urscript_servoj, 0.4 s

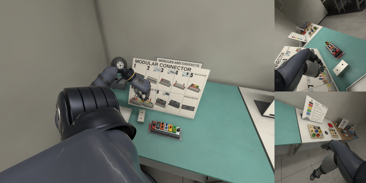R joints 19 123 -17 133 93 -42 42, 408 -364 337, 0 0 -100, 100 0 0, 96, tips 15 -12 123, 21 106 124, 4 106 125, -13 107 122, -28 104 102. L joints -24 35 44 125 85 -92 -54, 319 378 149, 12 -6 -99, -58 81 -12, 0, tips 16 -39 124, 17 -54 125, 6 -46 63, -10 -43 56, -22 -41 51. Torso joints 738. Base. Head 59 49. Camera 90 67 647, 34 56 -75, 85 -52 0
servoj([0.3349, 2.1535, -0.2901, 2.3137, 1.6194, -0.7404, 0.7287]) # right
rq_move(0) # right
set_thumb([0.015, -0.012, 0.123]) # right
set_index([0.021, 0.106, 0.124]) # right
set_middle([0.004, 0.106, 0.125]) # right
set_ring([-0.013, 0.107, 0.122]) # right
set_little([-0.028, 0.104, 0.102]) # right
servoj([-0.4234, 0.6044, 0.7645, 2.1867, 1.4905, -1.6062, -0.9475]) # left
rq_move(255) # left
set_thumb([0.016, -0.039, 0.124]) # left
set_index([0.017, -0.054, 0.125]) # left
set_middle([0.006, -0.046, 0.063]) # left
set_ring([-0.010, -0.043, 0.056]) # left
set_little([-0.022, -0.041, 0.051]) # left
set_torso([0.738])
set_base([0.000, 0.000, 0.0000])
set_head([1.0252, 0.8518])

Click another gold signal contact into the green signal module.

servoj([0.3364, 2.1534, -0.2885, 2.3106, 1.6261, -0.7426, 0.7229]) # right
servoj([-0.0938, 0.7329, 0.2437, 2.1854, 1.4303, -1.6004, -0.8579]) # left
set_thumb([0.019, -0.048, 0.121]) # left
set_index([0.018, -0.046, 0.122]) # left
set_middle([0.006, -0.045, 0.063]) # left
set_ring([-0.010, -0.044, 0.055]) # left
set_little([-0.021, -0.041, 0.051]) # left
set_torso([0.737])
set_base([0.000, 0.000, 0.0002])
